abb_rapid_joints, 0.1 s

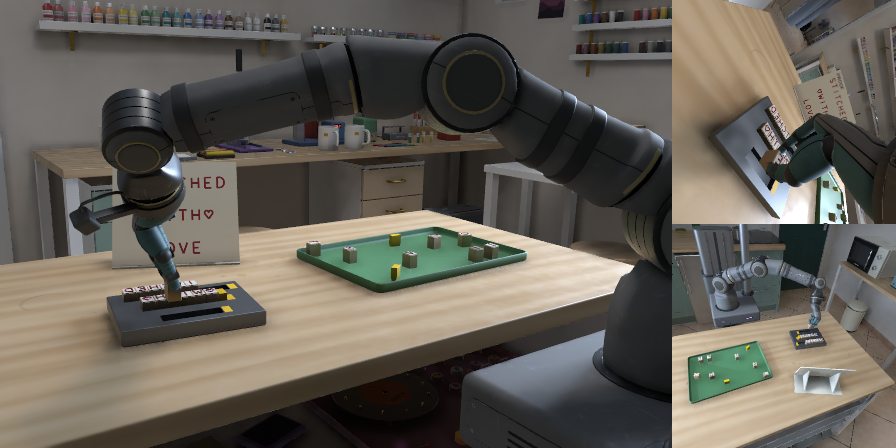R joints -54 53 8 52 -47 78 70, 448 397 68, -4 -31 -95, 99 -12 -1, 8, tips 12 24 104, 13 51 105, 5 38 53. Torso joints 447. Base. Camera -278 638 307, 82 -53 -22, -54 -84 1
MoveAbsJ [-53.8,53.3,7.6,51.6,-47.5,78.4,70.4], vmax, fine, tool0;
g_MoveTo 7.8;
Set_thumb [12.4,24.2,104.2];
Set_index [12.9,51.4,105.5];
Set_middle [5.4,37.7,52.9];
Set_torso [446.9];
Set_base [0.0,0.0,0.0];

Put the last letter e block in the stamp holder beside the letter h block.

MoveAbsJ [-53.1,52.4,7.8,53.6,-47.1,75.9,71.8], vmax, fine, tool0;
g_MoveTo 0.0;
Set_thumb [14.1,38.8,99.9];
Set_index [14.8,37.8,100.8];
Set_middle [5.4,37.2,53.6];
Set_base [0.0,0.2,0.0];
